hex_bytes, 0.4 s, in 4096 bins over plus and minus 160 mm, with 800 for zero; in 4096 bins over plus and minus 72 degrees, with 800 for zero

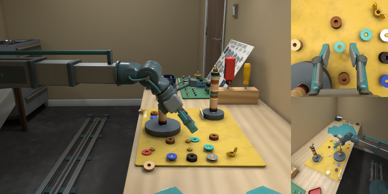R 146 357 799, 60 80 1, 2 0 -100, 42. Base. Camera 424, -1 30 95, 100 3 0

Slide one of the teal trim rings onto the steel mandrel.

7E37FC8BC80080080090A800800800
